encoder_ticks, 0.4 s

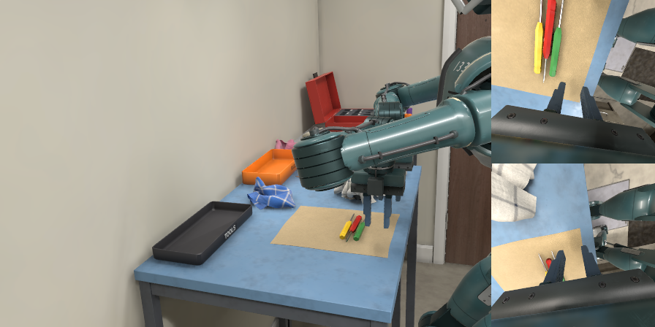R joints 70 36 -89 135 72 -94 8, 270 -96 63, -2 0 -100, -100 0 2, 31. L joints 77 28 -97 130 73 -88 12, 278 62 58, 1 0 -100, -100 1 -1, 30. Torso joints 373. Base. Camera 142 1076 499, 39 -88 -28, -92 -39 -7
2841,2459,1037,3582,2864,981,2140,31,2926,2368,949,3530,2874,1047,2188,30,373,0,0,2048

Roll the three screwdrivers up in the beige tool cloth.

2805,2418,1001,3543,2804,1003,2149,31,2892,2387,911,3537,2818,1067,2188,30,373,0,0,2048
